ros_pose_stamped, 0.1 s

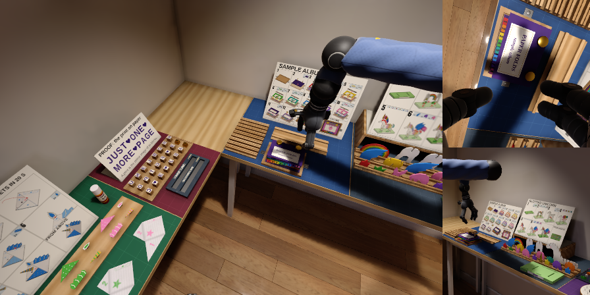R 756 -277 970, 16 -6 -99, 98 -7 16, 60, tips 0 -43 168, 15 40 169, -15 40 169. Base. Camera 134 0 1588, 66 6 -75, 9 -100 0
pose: {position: {x: 0.7558, y: -0.2769, z: 0.9696}, orientation: {x: 0.731, y: 0.677, z: 0.038, w: 0.077}}
gripper: {position: 0.0604}
thumb: {thumb_x: 0.0000, thumb_y: -0.0425, thumb_z: 0.1680}
index: {index_x: 0.0152, index_y: 0.0403, index_z: 0.1694}
middle: {middle_x: -0.0152, middle_y: 0.0404, middle_z: 0.1693}
base: {forward: 0.0000, left: 0.0000, turn_left: 0.000}

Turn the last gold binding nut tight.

pose: {position: {x: 0.7533, y: -0.2757, z: 0.9758}, orientation: {x: 0.723, y: 0.686, z: 0.034, w: 0.079}}
gripper: {position: 0.0596}
thumb: {thumb_x: 0.0000, thumb_y: -0.0424, thumb_z: 0.1676}
index: {index_x: 0.0152, index_y: 0.0395, index_z: 0.1690}
middle: {middle_x: -0.0152, middle_y: 0.0403, middle_z: 0.1694}
base: {forward: -0.0001, left: 0.0000, turn_left: 0.000}
